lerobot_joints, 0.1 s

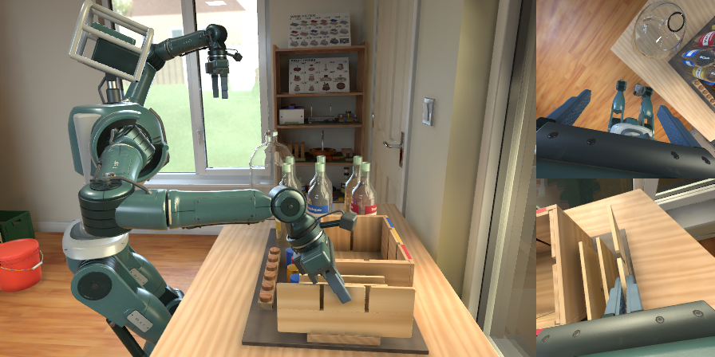R joints 123 106 -124 91 -108 58 20, 382 -663 115, 45 -24 -86, -48 -88 0, 5. L joints 154 29 -121 88 -38 99 -132, 388 151 460, 0 0 -100, 0 -100 0, 110. Torso joints 381. Base. Camera 30 -1167 509, 36 89 -26, 92 -38 -3
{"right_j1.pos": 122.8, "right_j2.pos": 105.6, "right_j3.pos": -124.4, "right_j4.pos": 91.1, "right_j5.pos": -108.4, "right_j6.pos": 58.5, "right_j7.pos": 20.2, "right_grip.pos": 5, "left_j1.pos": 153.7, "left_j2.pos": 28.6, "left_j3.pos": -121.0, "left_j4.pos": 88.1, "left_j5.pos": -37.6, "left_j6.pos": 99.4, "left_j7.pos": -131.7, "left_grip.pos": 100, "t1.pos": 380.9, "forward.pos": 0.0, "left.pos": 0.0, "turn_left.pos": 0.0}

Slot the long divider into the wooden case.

{"right_j1.pos": 122.8, "right_j2.pos": 105.7, "right_j3.pos": -117.7, "right_j4.pos": 92.2, "right_j5.pos": -107.6, "right_j6.pos": 65.1, "right_j7.pos": 18.9, "right_grip.pos": 0, "left_j1.pos": 153.7, "left_j2.pos": 28.6, "left_j3.pos": -121.0, "left_j4.pos": 88.1, "left_j5.pos": -37.6, "left_j6.pos": 99.4, "left_j7.pos": -131.7, "left_grip.pos": 100, "t1.pos": 381.0, "forward.pos": 0.1, "left.pos": 0.1, "turn_left.pos": 0.0}
